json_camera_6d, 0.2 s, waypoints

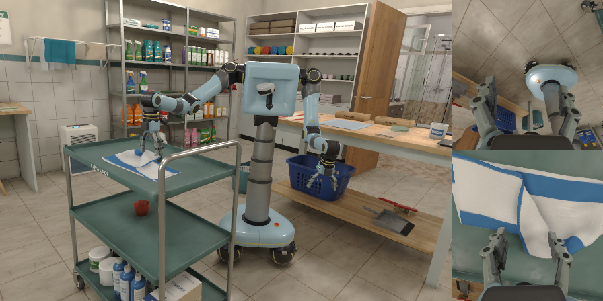R -336 7 1284, -6 98 20, -90 -14 42, 74. L 475 188 1445, -6 88 48, -100 -5 -2, 104. Camera 1233, 6 -96 -27
{"right": {"position": [-0.336, 0.007, 1.284], "rotation": [-0.441, 0.157, -0.883, -0.895, -0.142, 0.422], "gripper": 0.074}, "left": {"position": [0.475, 0.188, 1.445], "rotation": [-0.010, 0.480, -0.877, -0.998, -0.053, -0.018], "gripper": 0.104}}

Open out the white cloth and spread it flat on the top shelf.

{"right": {"position": [-0.340, 0.026, 1.290], "rotation": [-0.393, 0.185, -0.901, -0.918, -0.133, 0.373], "gripper": 0.074}, "left": {"position": [0.475, 0.189, 1.445], "rotation": [-0.010, 0.480, -0.877, -0.998, -0.053, -0.018], "gripper": 0.104}}
